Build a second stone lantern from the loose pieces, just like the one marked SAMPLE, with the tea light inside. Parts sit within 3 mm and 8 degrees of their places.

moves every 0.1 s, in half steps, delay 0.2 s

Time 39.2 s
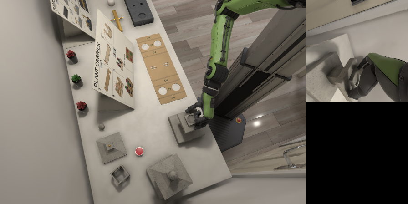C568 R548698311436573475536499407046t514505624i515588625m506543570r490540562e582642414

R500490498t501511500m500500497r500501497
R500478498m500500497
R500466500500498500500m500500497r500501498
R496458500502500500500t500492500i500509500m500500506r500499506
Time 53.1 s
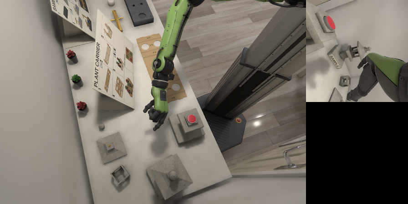C568 R500686308449572453543474414055t515499624i515594625m506543574r490540566e537616406

R417452540494488501500
R423448542496490504500
R427444545496490504500
R433438547496490504500
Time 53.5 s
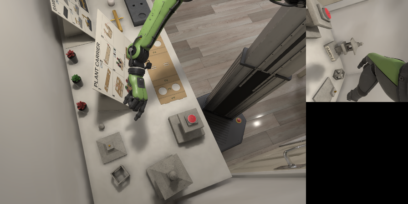C568 R481677316454569444551470420055t515499624i515594625m506543574r490540566e530607402

R438434552496492504500
R444432553496492504500
R450428553495492506500
R456428556497492506500
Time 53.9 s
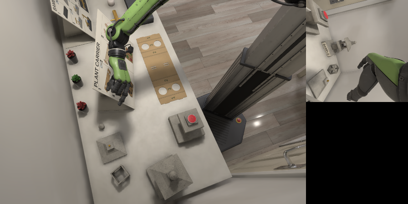C568 R466664326456566439558468425055t515499624i515594625m506543574r490540566e526600398

R464426559497494506500
R470428555495494506500
R479438550
R486454539498498504500
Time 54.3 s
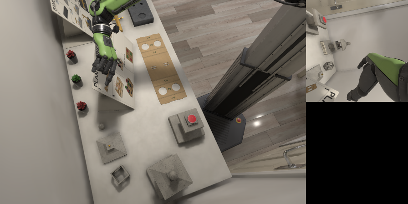C568 R456648339458563435563469429055t515499624i515594625m506543574r490540566e523594396

R494470523
R497486510
R500496502
hold
